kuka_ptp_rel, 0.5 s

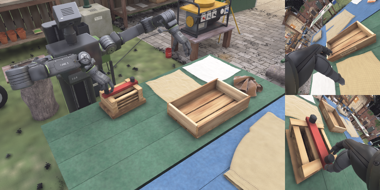R joints 115 31 -95 132 76 -68 74, 378 16 148, 0 0 -100, 82 57 0, 41, tips 13 12 104, 20 66 106, 5 67 105, -9 34 55, -18 33 49. L joints 156 79 -129 99 -93 81 -151, 477 455 251, 0 -1 -100, -98 -21 0, 81, tips 13 10 103, 18 -89 104, 3 -90 105, -11 -90 102, -24 -88 86. Torso joints 580. Base. Camera 1329 -386 858, -67 44 -60, 59 80 -6

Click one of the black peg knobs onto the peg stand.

R: PTP_REL {A1 2.73, A2 1.87, A3 1.55, A4 2.02, A5 -1.28, A6 0.81, A7 1.78}
R: GRIP(43.1)
L: PTP_REL {A1 0.01, A2 -0.06, A3 0.01, A4 -0.03, A5 0.03, A6 0.02, A7 0.01}
